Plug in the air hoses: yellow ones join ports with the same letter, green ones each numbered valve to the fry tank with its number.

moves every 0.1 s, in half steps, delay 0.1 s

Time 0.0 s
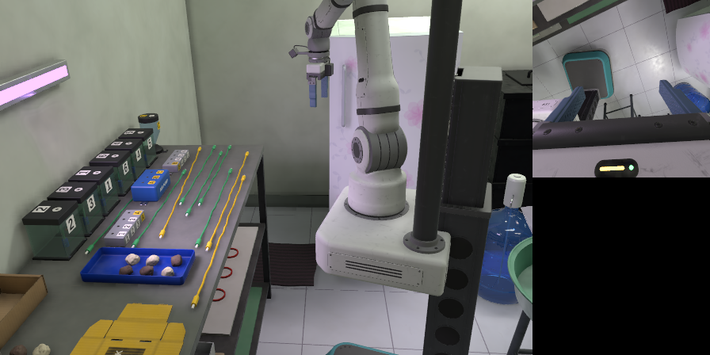C524 R539607634501600500539500592110e559510552

hold
B500500497
B499500490
B497500477
B495500462
R504500501 B494500447
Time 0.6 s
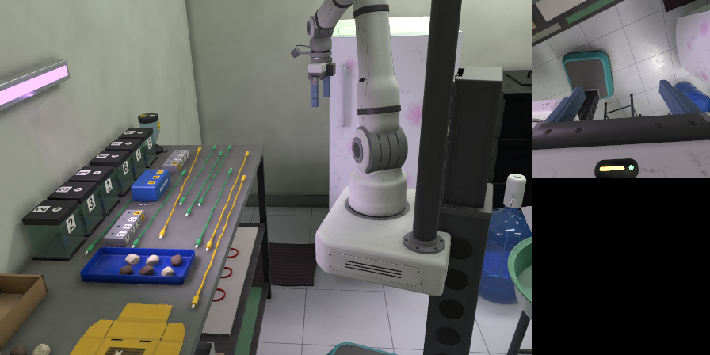C524 R543607635501600500542500591110e561510552

B493500433
B492500420
B492500409
R502500499 B491500400
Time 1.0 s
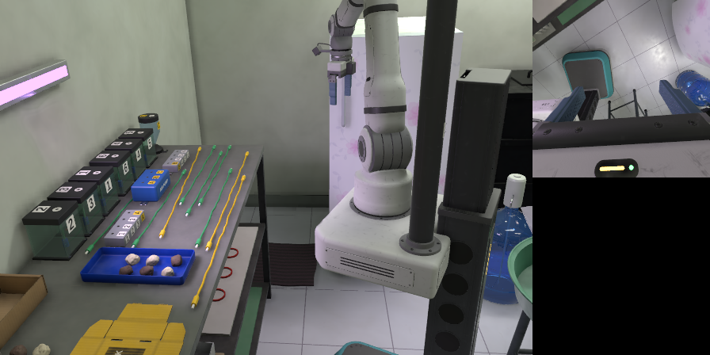C524 R562607637501600500554500584110e568510553

B490500391
R502500499500502500500 B489501382
B490499378
R501500502 B490499378
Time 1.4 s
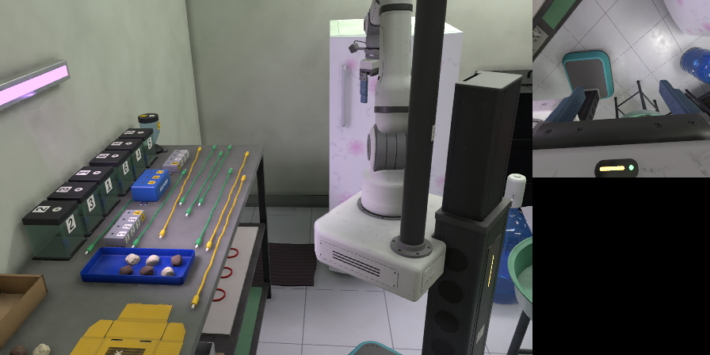C524 R592606636500600500572500569110e579510553

B488501380
B488501382
B492497390
B492498397
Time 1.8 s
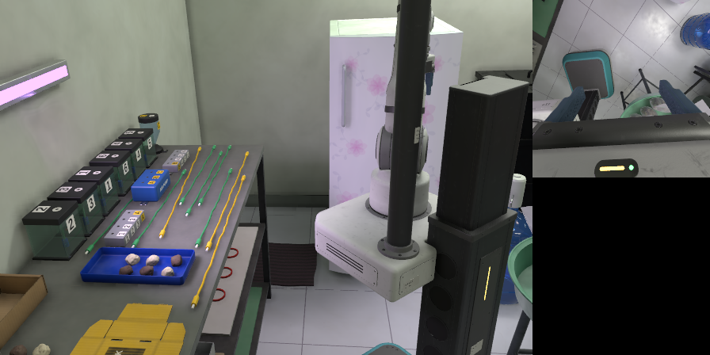C524 R623607628500600500587500550110e590510550

B490502409
B492499420
B493497430
R502506508 B493500443
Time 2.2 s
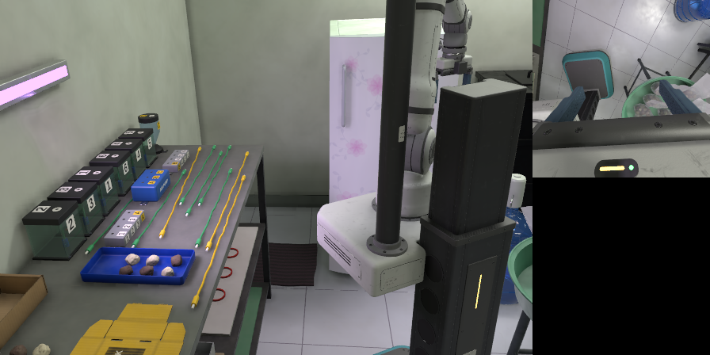C524 R643608619500600499594501535110e597510546

B496499455
R496498501500498500500 B499498470
B502498482
B509499489
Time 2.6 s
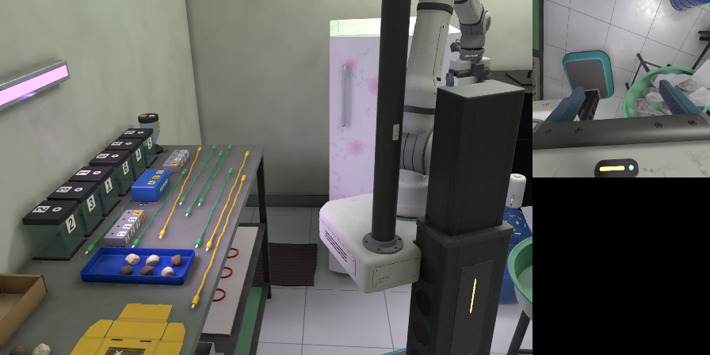C524 R650607613500600499596500529110e599510545

R498498499 B519498494
B528499499
B536500505
B543501508
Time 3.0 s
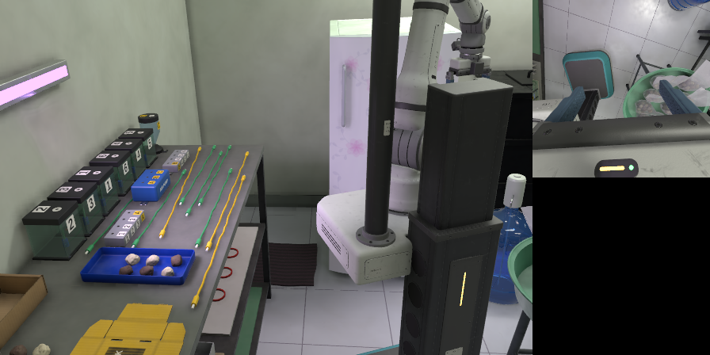C524 R650607621500600499597500526110e598510555

B549501508
B553502507
B555502507
B554502507
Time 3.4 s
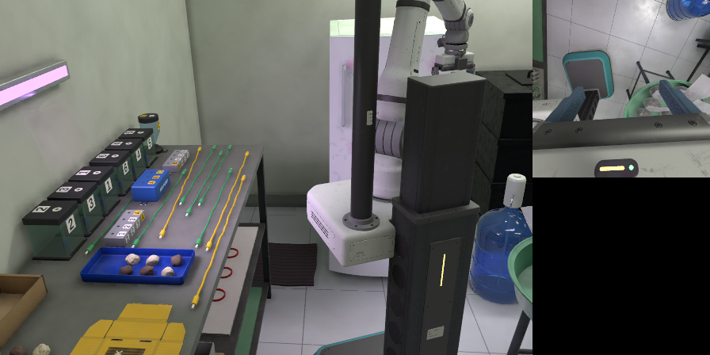C524 R644607642500600499597500526110e592510575

B553502507
R500500500 B549503506
B544503506
B537503505
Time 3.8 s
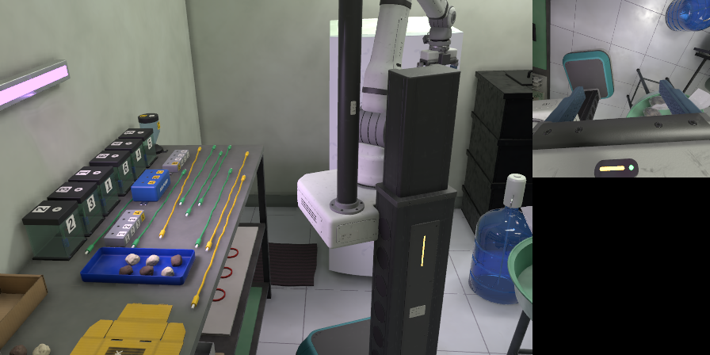C524 R638607662500600499596500527110e587510594

B529503502
B520503501
hold
hold
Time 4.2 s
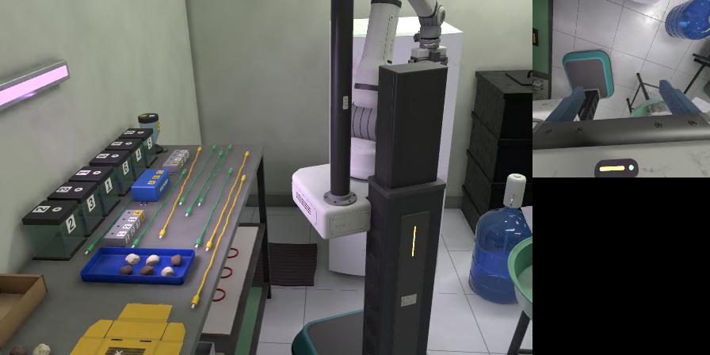C524 R636607670500600499596500527110e585510603

hold
B500500501
B501500506
B502500515
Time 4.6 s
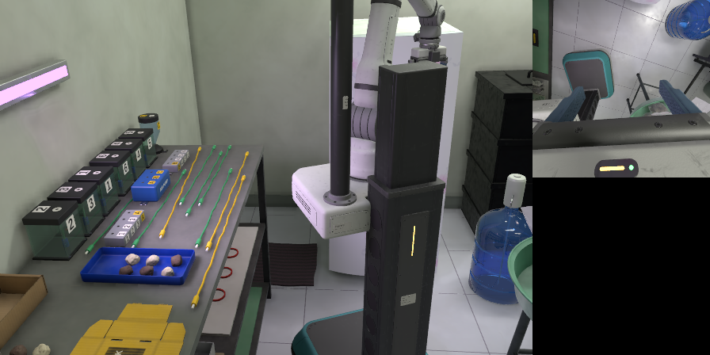C524 R636607670500600499596500527110e585510603

B503500528
R498500501 B505500540
B506500552
B508500563
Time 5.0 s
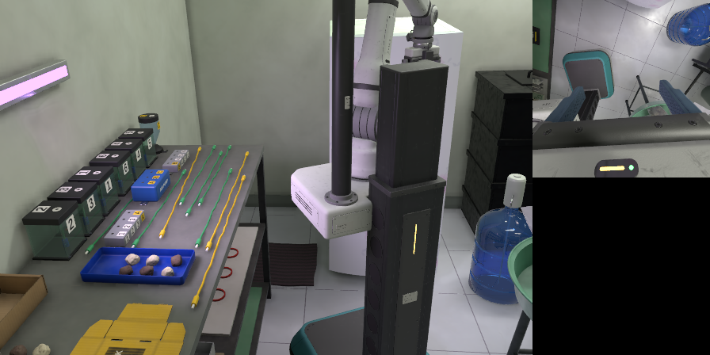C524 R630607675500600499595500533110e583510604

R499500502 B509501574
B510501584
B510501593
B511502601
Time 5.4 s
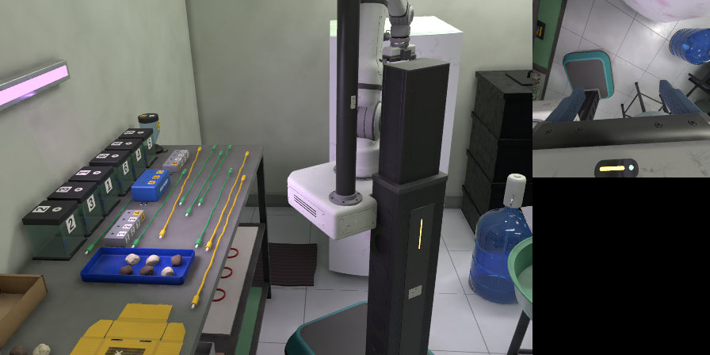C524 R612607686500600499589500546110e577510609

B512503607
R494500502 B512502612
R502500499500498500500 B512503616
B515506615
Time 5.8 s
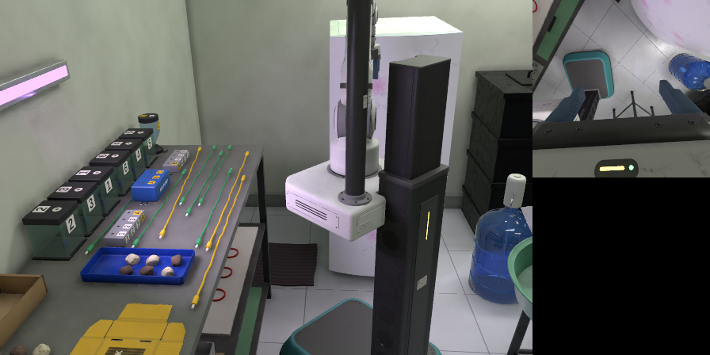C524 R579607697500600499573501568110e563510614

B513504612
B510502611
B513508602
B512508595
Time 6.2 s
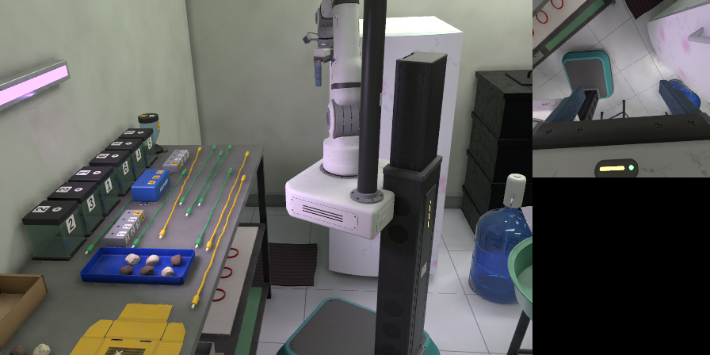C524 R541607699500600499552501585110e549510615

B508504590
B509508585
R497500497 B509512575
B506508567
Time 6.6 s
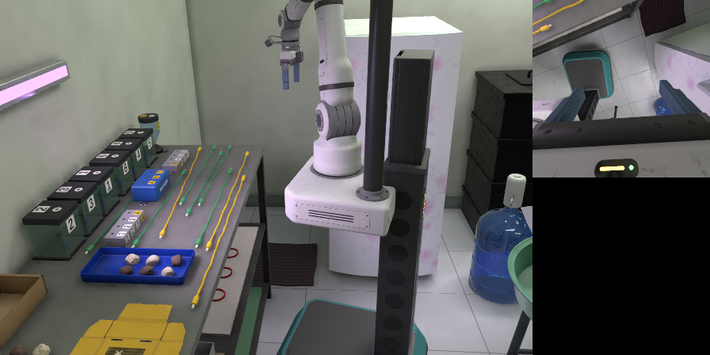C524 R510607693501600500532500595110e538510614

B505509563
B505513550
B502511543
R507500504 B501511538
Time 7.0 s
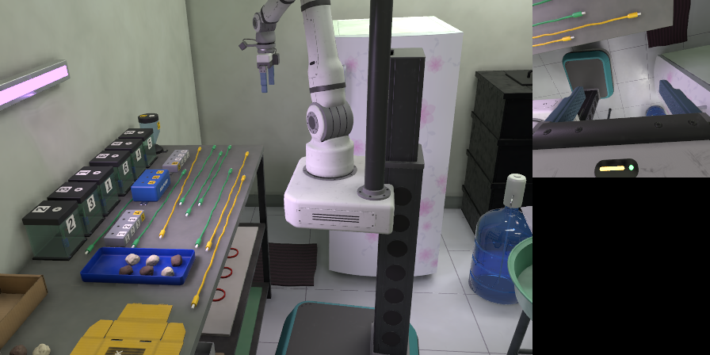C524 R494607688501600500519500598110e531510612

B501513527
R495500497500502500500 B500513519
R501500502
hold
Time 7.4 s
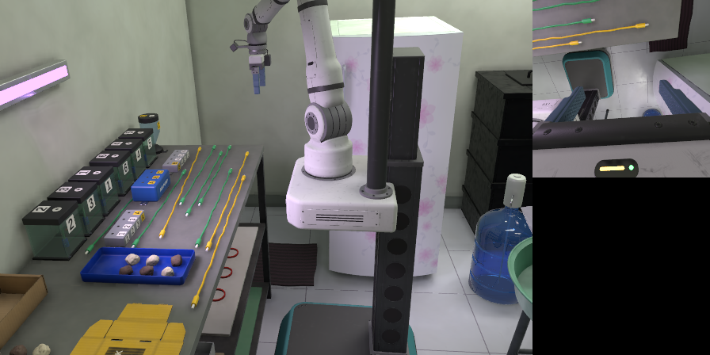C524 R490607686501600500516500599110e530510612

R504498499
hold
hold
hold
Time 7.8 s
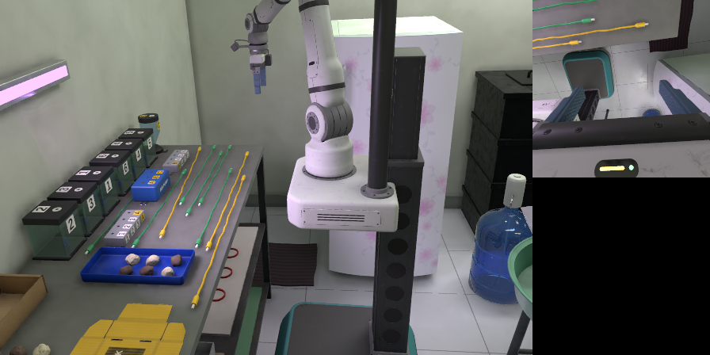C524 R490607686501600500516500599110e530510612

hold
hold
R499502502499498498460 B500500500
R488510508500488494460
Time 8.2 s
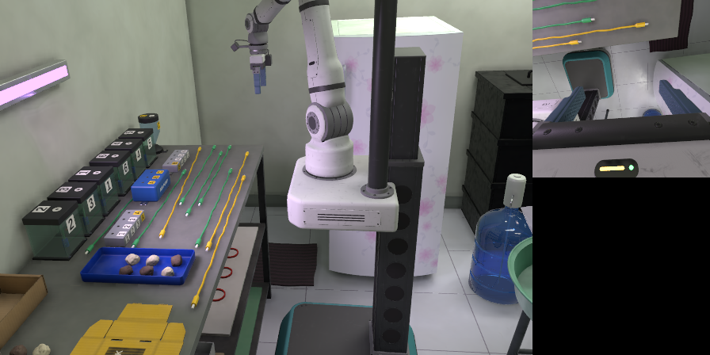C524 R490607686501600499515500599110e530510612

R475520515499476488460
R467538522499468484460
R465550524501466481460
R465556524501466483460
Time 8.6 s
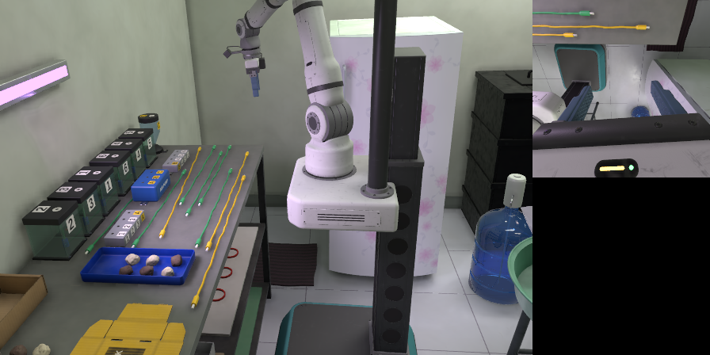C524 R485613690511599501496500600077e523513620

R463552525501466483460
R464548527503466482460
R462546527505464482462
R462546527506464484500
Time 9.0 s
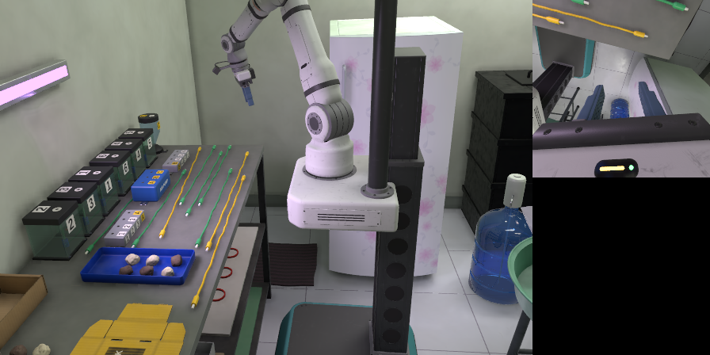C524 R477623695523597507472500596041e513519628

R463546529506464484500
R461546530508466483500
R459546530510466485500
R459546530511466487500
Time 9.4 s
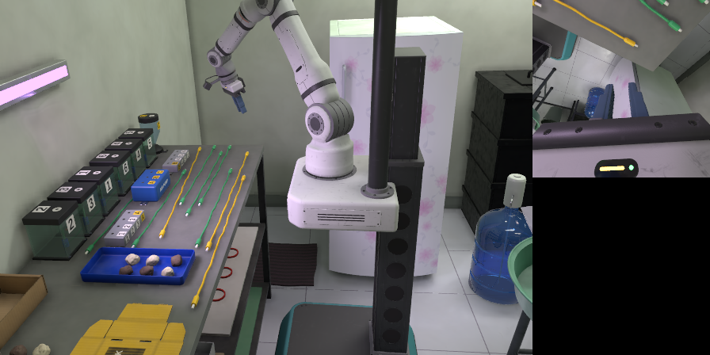C524 R469633701531593518449500586021e503525633

R461546530511464487500
R459548532511464487500
R455548533513464486500
R456548535513466488500
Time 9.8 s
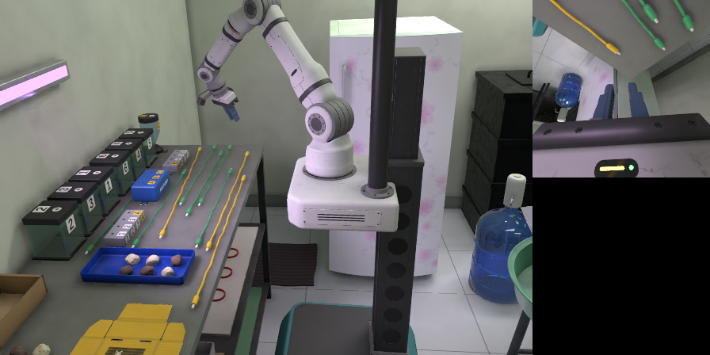C524 R461643707533588533430501571021e493533637

R454546536514466490500
R454546536514464490500
R452548536514464492500
R452546536514464492500
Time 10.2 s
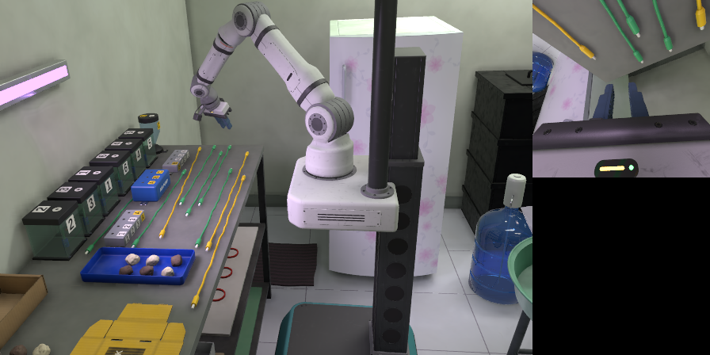C524 R451652714530582548414500552021e485541640

R452542535515464494500
R449538533517464493500
R449534531517464495500
R451536533515466496500
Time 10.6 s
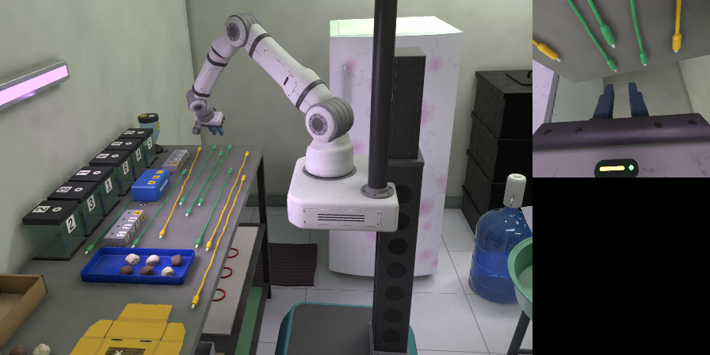C524 R442659720521576561405501532021e481547642

R457538533512468499500
R471538529508478500500
R484534523506488500500
R496522514
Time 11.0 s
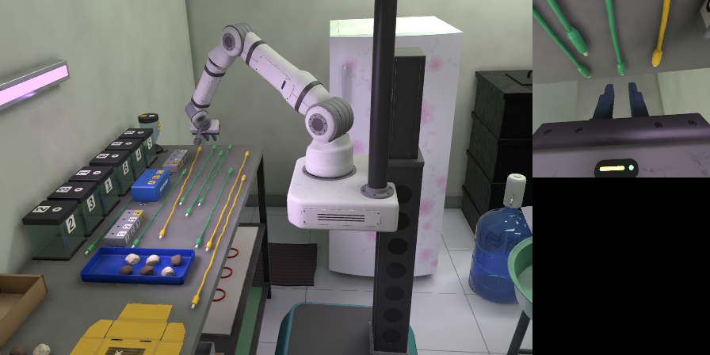C524 R434668727509571570401500513021e476556646

R500508506500498500500
hold
hold
hold
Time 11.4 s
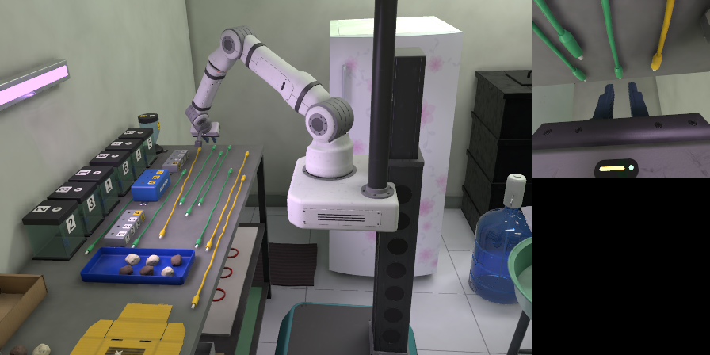C524 R434669727509571570401500512021e476557647

R502518501502498499500
R505534505502496499500
R508542512
R504530520
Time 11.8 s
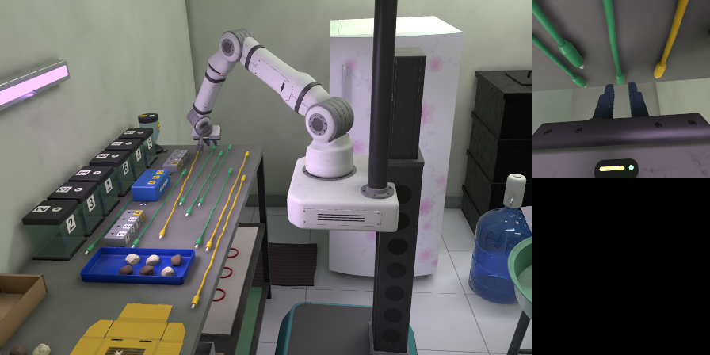C524 R435674729508570571401500510021e475561649

R503522518
R502516514
R502508508
R501502504
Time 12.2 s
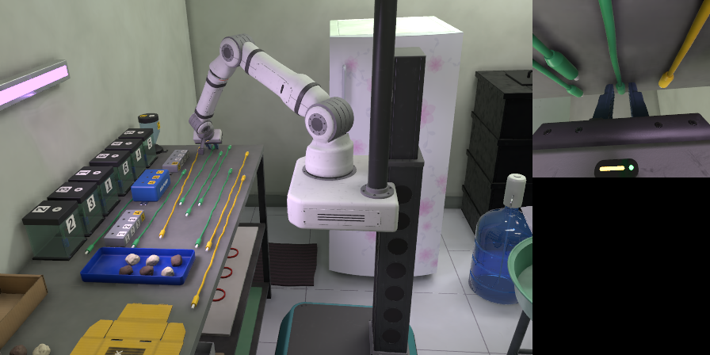C524 R435678731508570571401500510021e474564651

hold
R501500502500500500479
hold
hold
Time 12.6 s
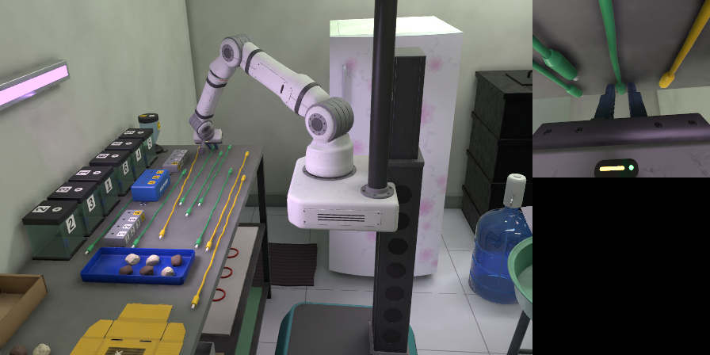C524 R435678732508570571401500510012e475564651

hold
hold
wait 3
R498476492496504501500
R495454483492510502500
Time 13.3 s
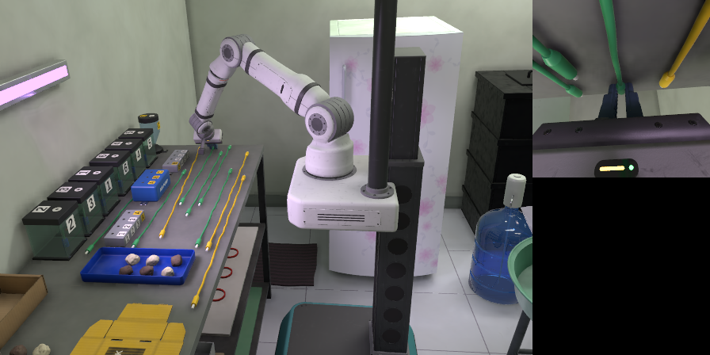C524 R435677731508571570401500511011e475563651

R489448468485520504500
R485462454476526505500
R476474446471528506500
R474474445469528509500
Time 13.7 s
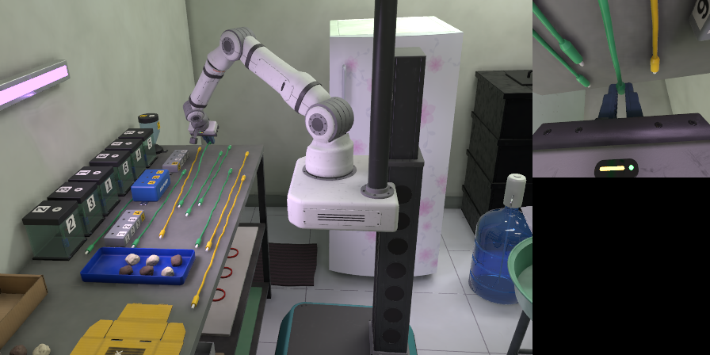C524 R433669725515579560403500524011e475558647

R470474444470528511500
R465472443470526513500
R461472443469526515500
R461470444469526517500
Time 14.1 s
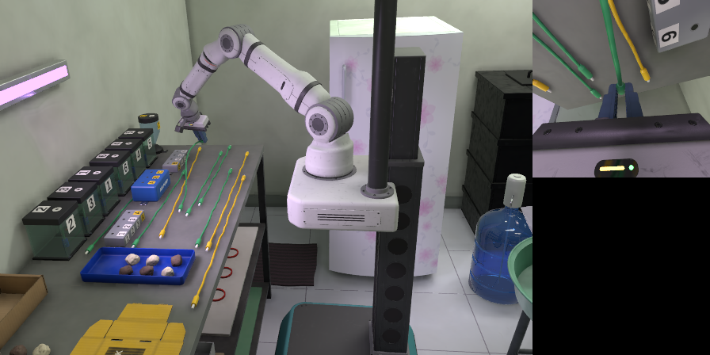C524 R426663712518591537410500544011e475555643

R458468447469526517500
R456468448472524518500
R452470449473524520500
R452470449473524520500
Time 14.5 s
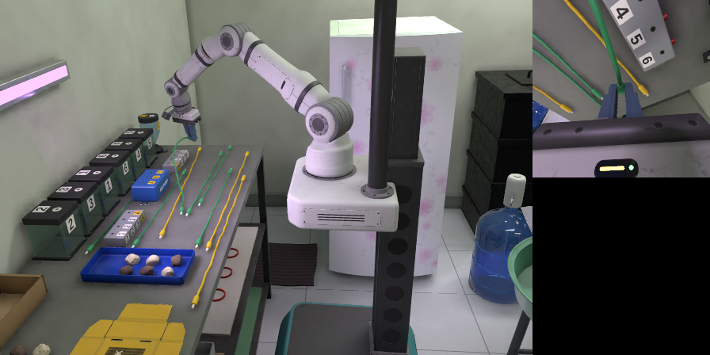C524 R417657702511598516420499559011e475554642

R451470452473524522500
R449470452474522524500
R448470455476522526500
R446470455476522526500
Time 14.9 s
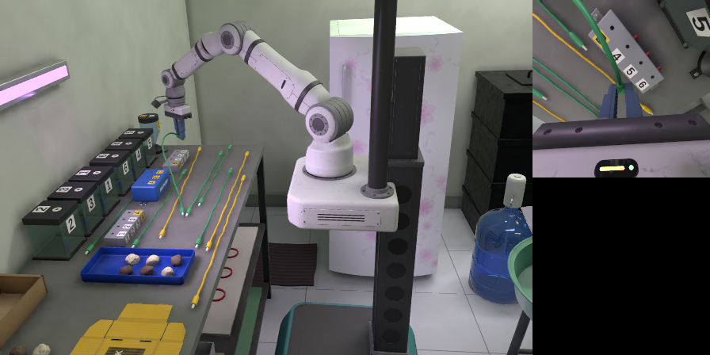C524 R407651692496600497430500572011e476552642

R444470456476524526500
R442470458479524527500
R441468461479524529500
R441468461482522530500
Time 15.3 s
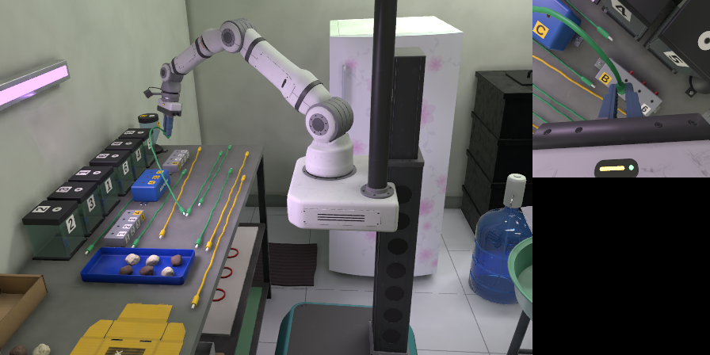C524 R395645683477596484443500582011e476550641

R438466464482522530500
R436466464483524530500
R435468469484524532500
R432468472486524531500
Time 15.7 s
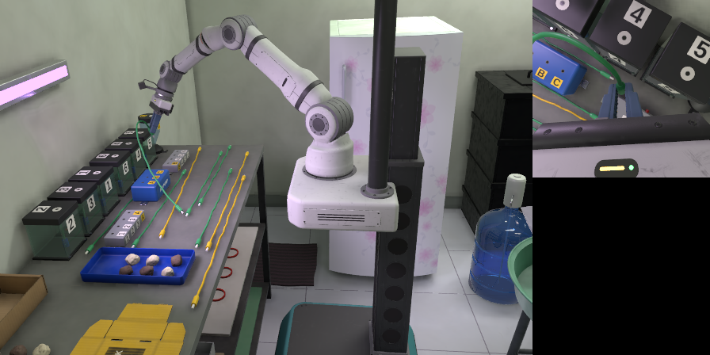C524 R383638676455587479458500591011e477547638

R429470477488524530500
R427476477490524530500
R437492483493520527500
R453506488495516520500
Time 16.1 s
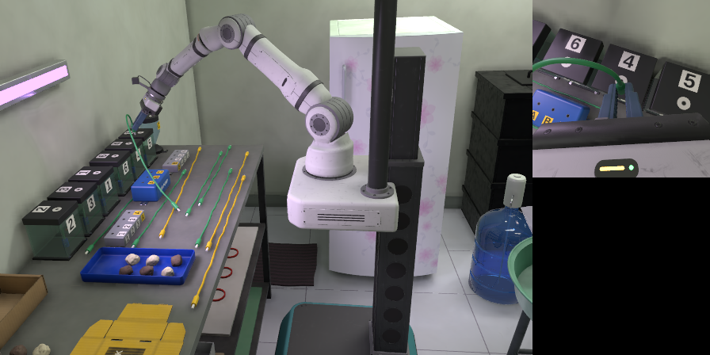C524 R369634671436574482473500596011e475547635

R472518496497510511500
R485520498498506507500
R496514499
hold
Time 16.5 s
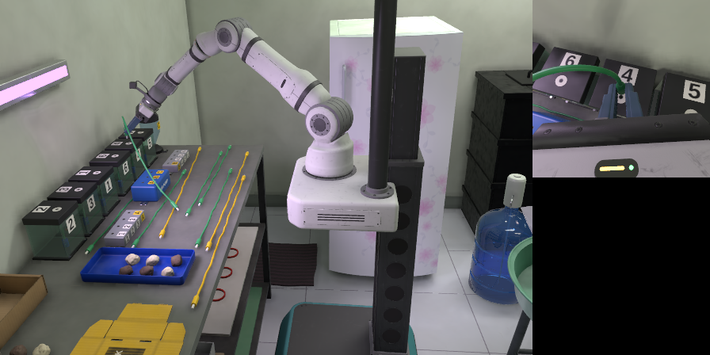C524 R365638670430570484478500597011e473550635

hold
hold
hold
R504506499
R507514496
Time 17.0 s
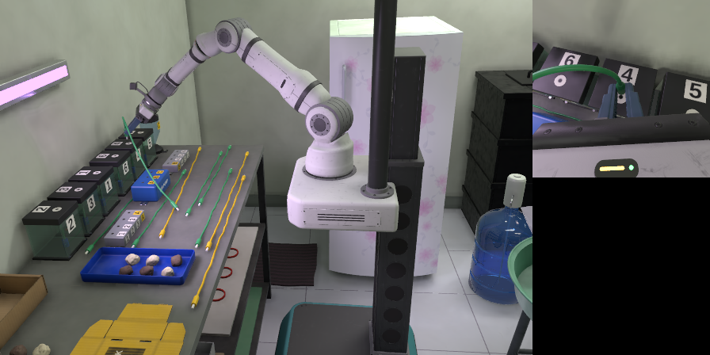C524 R365638670430570484478500597011e473550635

R507516496501500502500
R503514497
R500512500
R500516500
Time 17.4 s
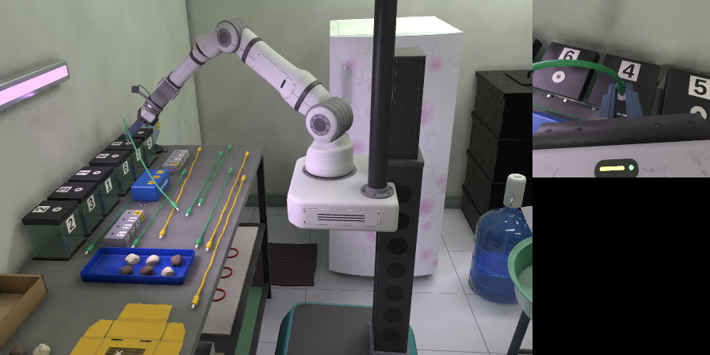C524 R366641670430570484478499597011e473550636

R500522500501500498500
R500530500501500496500
R500542500502500493500
R498550501500500492500
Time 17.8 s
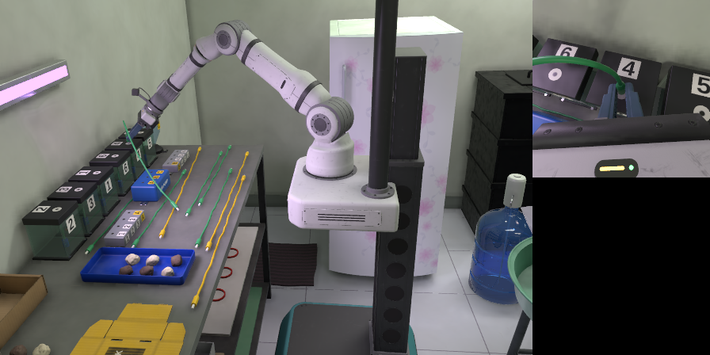C524 R366643670430570485477499597011e472552636

R500552500
R498554501
R500552500501500489500
R500542500
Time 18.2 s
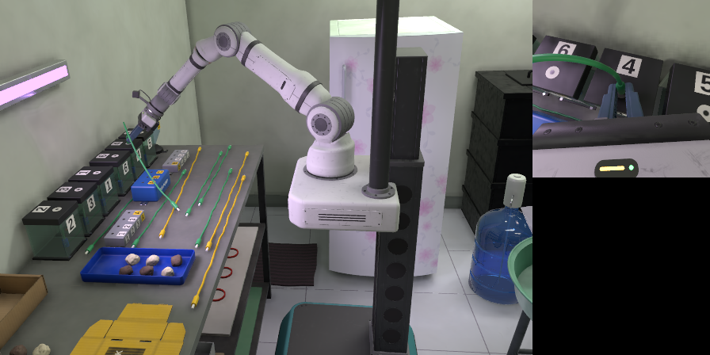C524 R365645670430570484477499597012e471553637

R500526500500500494500
R500510500501500496500
R502500499499500498500
R502494499500500500500
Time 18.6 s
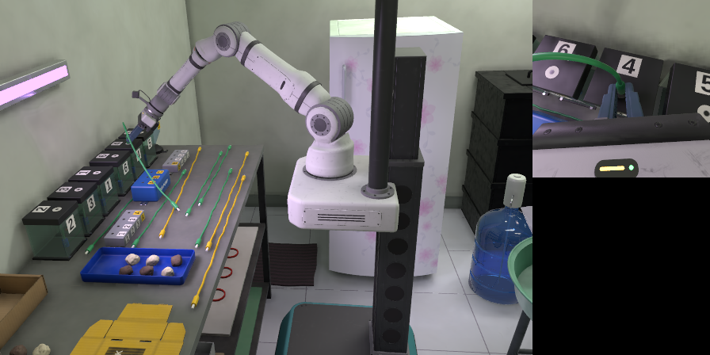C524 R365645670430570484477499597011e471553637

R502492501
hold
hold
R502492501501500502510
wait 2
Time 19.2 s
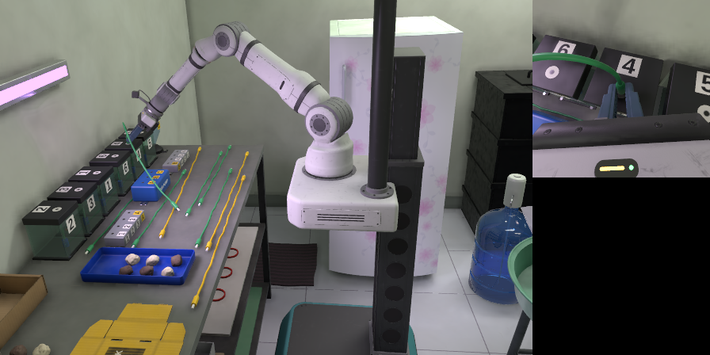C524 R365645670430570484477499597012e472552636

hold
R506494500
R520480503
R533470499498504494500
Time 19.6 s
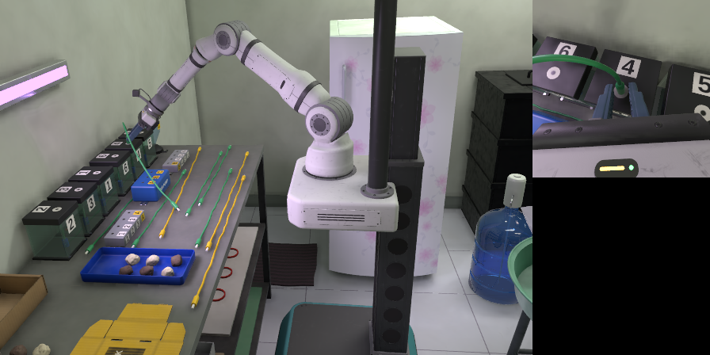C524 R366643670430569484477499597021e473550636

R542474488502508485500
R542494471503514474500
R540514457503518468500
R540528451503520466500
